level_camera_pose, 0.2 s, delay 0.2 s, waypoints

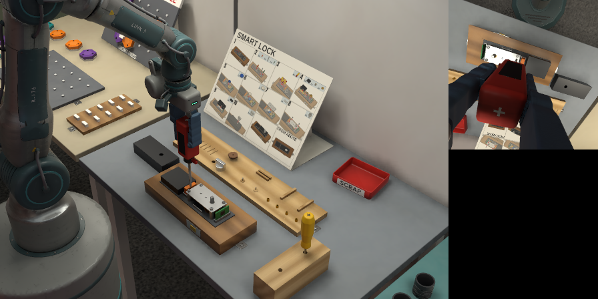R -114 907 1253, 1 100 1, -67 0 75, 41. Camera 1158, 0 61 80, 100 1 0
R472727563501600501433500575041

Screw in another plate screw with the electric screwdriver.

R471729563500600500433500574032
